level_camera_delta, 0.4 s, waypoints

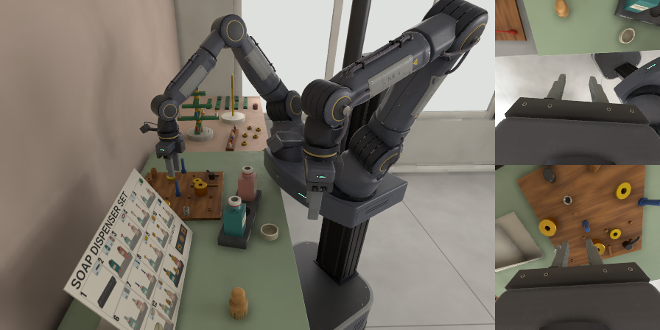R -251 534 882, 0 100 0, 22 0 98, 33. L 136 391 503, 0 100 0, 11 0 99, 46. Base. Camera 672, 0 50 86, 100 0 0

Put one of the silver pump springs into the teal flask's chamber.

R423561500499499501500 L500500500500500500500
